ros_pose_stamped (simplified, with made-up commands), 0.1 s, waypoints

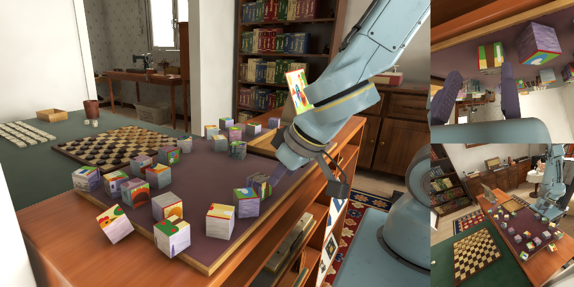R 310 212 75, 47 -5 -88, 12 99 1, 52. Base. Camera 123 633 309, 58 -74 -34, -78 -62 0
pose: {position: {x: 0.3105, y: 0.2118, z: 0.0751}, orientation: {x: 0.059, y: 0.969, z: -0.011, w: 0.241}}
gripper: {position: 0.0521}
base: {forward: 0.0000, left: 0.0000, turn_left: 0.000}

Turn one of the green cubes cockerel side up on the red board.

pose: {position: {x: 0.3338, y: 0.2102, z: 0.0588}, orientation: {x: 0.059, y: 0.969, z: -0.013, w: 0.238}}
